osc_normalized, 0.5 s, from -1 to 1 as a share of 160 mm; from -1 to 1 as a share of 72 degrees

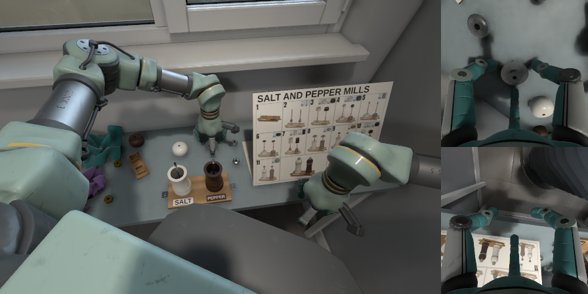R 365 -123 88, 0 0 -100, -15 99 0, 63, tips 0 -40 147, 34 20 147, -34 20 146. L 523 233 21, 0 0 -100, -89 -46 0, 67, tips 0 41 147, 37 -21 146, -36 -21 147. Base. Head 21 52. Camera 96 28 610, 57 22 -79, 37 -93 0

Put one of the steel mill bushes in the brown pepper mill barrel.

[0.000, 0.000, 0.000, 0.000, 0.000, 0.000, 0.11, 0.000, 0.000, 0.000, 0.000, 0.000, 0.000, 0.000, 0.000, 0.000, -0.001, 0.001, -0.006, -0.002, 0.001, 0.001, 0.29, 0.000, -0.044, 0.000, -0.031, 0.017, 0.000, 0.038, 0.020, 0.001, 0.000, 0.000, 0.000, 0.000, 0.000]
